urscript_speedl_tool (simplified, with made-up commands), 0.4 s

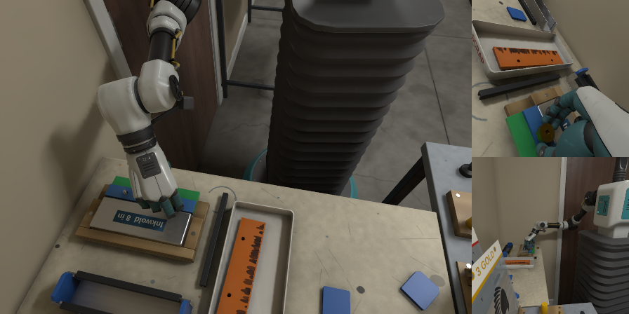R -145 558 279, 0 100 0, 39 0 -92, 25, tips 15 25 124, 24 66 125, 6 66 125, -10 41 66, -21 39 60. Base. Camera 610, -2 82 57, 100 2 0

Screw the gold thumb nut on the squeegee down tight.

speedl(in_tool([0.000, 0.000, 0.000, 0.00, 0.00, 0.15]), a=5)
rq_move(237)
set_thumb([0.000, -0.001, 0.000])
set_index([-0.001, -0.004, 0.001])
set_middle([0.000, -0.011, 0.000])
set_ring([0.000, 0.000, 0.000])
set_little([0.000, 0.000, 0.000])
set_base([0.000, 0.000, 0.000])
